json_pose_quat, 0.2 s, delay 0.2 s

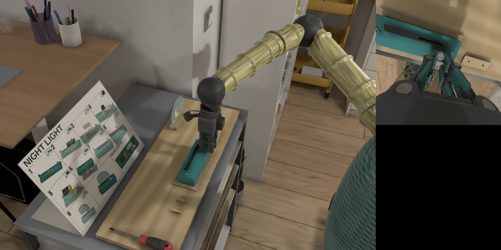R 636 -1 92, 1 0 -100, 21 -98 0, 15. Camera 174 845 1026, 41 -63 -66, -84 -54 0
{"arm": {"position": [0.636, -0.001, 0.092], "rotation": [0.002, 0.994, 0.105, 0.003], "gripper": 0.015}}

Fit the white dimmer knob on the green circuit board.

{"arm": {"position": [0.636, -0.001, 0.088], "gripper": 0.030}}
